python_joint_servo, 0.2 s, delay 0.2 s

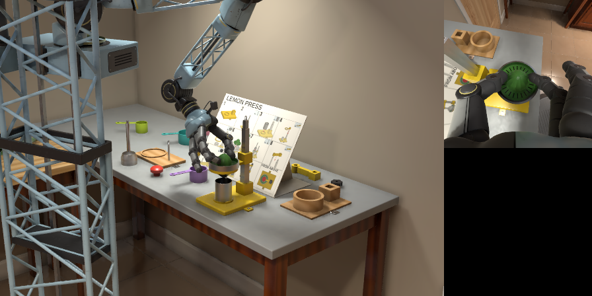R joints 55 77 28 134 60 -88 100, 329 -326 174, -19 -74 -65, -97 24 2, 43, tips 0 -34 175, 30 95 175, 0 32 178, -30 96 175. Torso joints 772. Base. Camera -1373 -1223 851, 84 44 -32, 47 -88 1
arm.servo_j([0.951, 1.341, 0.494, 2.338, 1.052, -1.528, 1.739])
arm.gripper.move(0.043)
arm.move_thumb(0.000, -0.034, 0.175)
arm.move_index(0.030, 0.095, 0.175)
arm.move_middle(0.000, 0.032, 0.178)
arm.move_ring(-0.030, 0.096, 0.175)
torso.move(0.772)
base.move(0.000, 0.000, 0.000)

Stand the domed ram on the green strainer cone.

arm.servo_j([0.956, 1.308, 0.508, 2.363, 1.070, -1.526, 1.733])
arm.gripper.move(0.047)
arm.move_thumb(0.000, -0.035, 0.175)
arm.move_index(0.030, 0.120, 0.161)
arm.move_middle(0.000, 0.033, 0.178)
arm.move_ring(-0.030, 0.119, 0.161)
